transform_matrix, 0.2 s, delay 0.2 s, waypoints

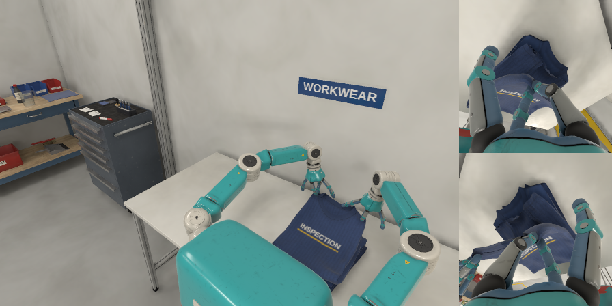R 600 -96 221, 8 22 -97, -99 -13 -11, 0, tips 0 -4 125, 75 0 122, 0 9 126, -85 0 118. L 622 125 219, 7 -20 -98, 100 6 6, 0, tips 0 1 123, 75 0 121, 0 -8 128, -76 0 121. Base. Camera -379 -365 1014, 60 64 -48, 71 -70 -4
right matrix: 0.146 -0.986 0.078 0.600 -0.967 -0.125 0.224 -0.096 -0.211 -0.108 -0.971 0.221; gripper: 0.000; thumb: 0.000 -0.004 0.125; index: 0.075 0.000 0.122; middle: 0.000 0.009 0.126; ring: -0.085 0.000 0.118
left matrix: -0.044 0.997 0.068 0.622 0.978 0.057 -0.202 0.125 -0.206 0.057 -0.977 0.219; gripper: 0.000; thumb: 0.000 0.001 0.123; index: 0.075 0.000 0.121; middle: 0.000 -0.008 0.128; ring: -0.076 0.000 0.121
base: 0.000 0.000 0.000

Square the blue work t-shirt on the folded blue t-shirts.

right matrix: 0.136 -0.989 0.057 0.610 -0.967 -0.120 0.226 -0.100 -0.216 -0.086 -0.973 0.201; thumb: 0.000 0.025 0.103; middle: 0.000 -0.029 0.093; ring: -0.086 0.000 0.117
left matrix: -0.037 0.994 0.099 0.633 0.977 0.057 -0.204 0.121 -0.208 0.090 -0.974 0.199; gripper: 0.001; thumb: 0.000 -0.023 0.104; index: 0.076 0.000 0.121; middle: 0.000 0.034 0.093; ring: -0.076 0.000 0.122
